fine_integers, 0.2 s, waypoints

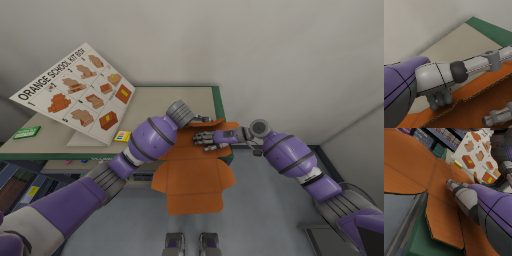R 418 -102 850, 6 25 -97, 14 96 26, 30, tips 55 104 74, 27 143 97, 4 154 101, -18 145 97. L 519 25 913, 8 -1 -100, -100 -6 -8, 9, tips 120 -12 55, 19 -34 105, 5 -37 105, -10 -36 102. Base. Head 0 52. Camera 122 0 1384, 62 0 -79, 0 -100 0
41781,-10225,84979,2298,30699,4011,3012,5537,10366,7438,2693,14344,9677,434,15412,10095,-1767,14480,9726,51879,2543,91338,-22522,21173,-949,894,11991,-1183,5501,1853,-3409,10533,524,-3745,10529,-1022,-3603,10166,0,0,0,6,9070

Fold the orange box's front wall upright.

41274,-10626,83529,2129,31102,2717,1539,5582,10371,7474,2713,13885,10175,600,12652,12354,-1768,14196,9972,51328,2624,90246,-22334,21327,-817,814,12017,-1174,5513,2003,-3313,10890,525,-3719,10519,-968,-3664,10217,6,39,2,33,9046
